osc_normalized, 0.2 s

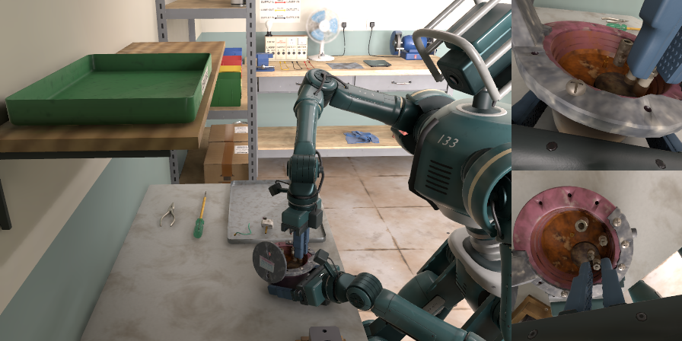R 418 30 99, 0 1 -100, -58 -81 0, 12. L 449 35 24, 70 -65 -29, -68 -74 2, 99. Base. Camera 568 956 703, -4 -92 -39, -100 5 -1

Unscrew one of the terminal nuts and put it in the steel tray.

[0.002, -0.001, 0.000, 0.001, -0.001, 0.021, 0.88, 0.000, 0.000, 0.000, 0.000, 0.000, 0.000, -0.62, 0.000, 0.000, 0.000]
